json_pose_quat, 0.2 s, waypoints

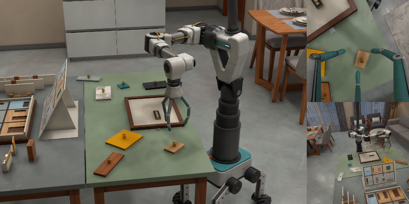R 591 180 102, -1 0 -100, 0 100 0, 91, tips 0 -51 200, 45 26 200, -45 26 200. Base. Camera 1817 1578 1121, -56 -71 -44, -78 62 -1
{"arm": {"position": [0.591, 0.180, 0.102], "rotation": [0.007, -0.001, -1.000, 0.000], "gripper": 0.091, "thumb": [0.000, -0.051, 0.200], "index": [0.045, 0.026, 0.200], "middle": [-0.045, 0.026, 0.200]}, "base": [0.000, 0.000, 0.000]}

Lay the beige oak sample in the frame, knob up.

{"arm": {"position": [0.623, 0.206, 0.054], "rotation": [0.001, 0.000, -1.000, -0.001], "gripper": 0.055, "thumb": [0.000, -0.031, 0.200], "index": [0.029, 0.017, 0.200], "middle": [-0.029, 0.017, 0.200]}}
